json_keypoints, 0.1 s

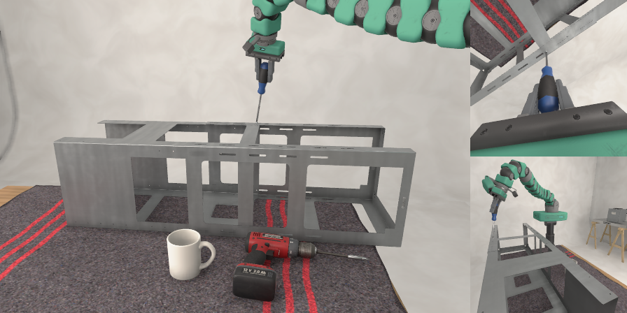R 568 -626 1157, 2 -42 -91, 94 -29 16, 29. Camera 520 536 1257, 12 -95 -30, -99 -12 0
{"arm": {"points": [565.0, -575.8, 1266.4, 544.7, -618.7, 1153.5, 590.6, -633.1, 1161.2]}}

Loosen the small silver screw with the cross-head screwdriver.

{"arm": {"points": [565.6, -576.3, 1265.1, 549.8, -620.3, 1152.9, 586.5, -631.8, 1159.0]}}
